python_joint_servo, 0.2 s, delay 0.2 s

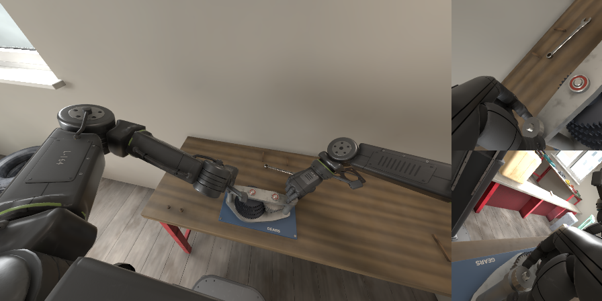R joints 90 48 -108 98 134 -67 -94, 417 -142 945, -7 10 -99, -59 80 13, 20, tips 12 16 105, 13 61 106, 6 37 62, -8 34 55, -18 33 50. L joints 90 38 -110 135 37 -79 98, 415 68 948, 1 0 -100, -99 15 -1, 13, tips 13 -22 105, 12 -57 106, 6 -36 62, -8 -33 55, -18 -33 50. Torso joints 754. Base. Camera 133 18 1425, 67 16 -72, 23 -97 0
right.servo_j([1.564, 0.846, -1.891, 1.709, 2.341, -1.177, -1.643])
right.gripper.move(0.020)
right.move_thumb(0.012, 0.016, 0.105)
right.move_index(0.013, 0.061, 0.106)
right.move_middle(0.006, 0.037, 0.062)
right.move_ring(-0.008, 0.034, 0.055)
right.move_little(-0.018, 0.033, 0.050)
left.servo_j([1.562, 0.669, -1.913, 2.348, 0.648, -1.373, 1.712])
left.gripper.move(0.013)
left.move_thumb(0.013, -0.022, 0.105)
left.move_index(0.012, -0.057, 0.106)
left.move_middle(0.006, -0.036, 0.062)
left.move_ring(-0.008, -0.033, 0.055)
left.move_little(-0.018, -0.033, 0.050)
torso.move(0.754)
base.move(0.000, 0.000, 0.000)

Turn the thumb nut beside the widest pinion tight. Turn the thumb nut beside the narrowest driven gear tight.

right.servo_j([1.627, 0.731, -1.935, 1.692, 2.254, -1.315, -1.782])
right.gripper.move(0.018)
right.move_thumb(0.012, 0.018, 0.105)
right.move_index(0.013, 0.060, 0.106)
left.servo_j([1.579, 0.658, -1.939, 2.344, 0.646, -1.366, 1.740])
left.gripper.move(0.000)
left.move_thumb(0.016, -0.048, 0.095)
left.move_index(0.018, -0.027, 0.094)
left.move_middle(0.006, -0.036, 0.059)
left.move_ring(-0.008, -0.033, 0.054)
left.move_little(-0.018, -0.033, 0.048)
torso.move(0.756)
